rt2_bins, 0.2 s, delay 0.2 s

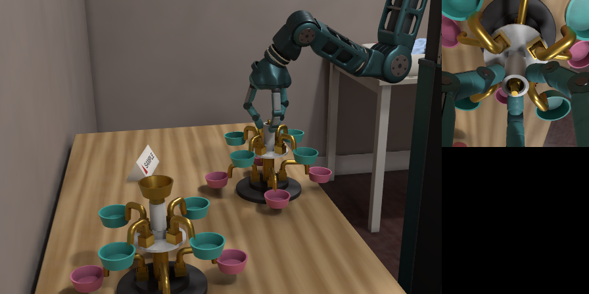R 453 -87 177, 2 0 -100, -71 71 -1, 26, tips 0 -21 152, 18 11 152, -19 11 152. Base. Camera 1191 1026 598, -45 -83 -34, -88 48 -2

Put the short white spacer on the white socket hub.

0 128 128 128 128 128 128 187 128 125 128 132 130 128 125 130 128 128 128 128
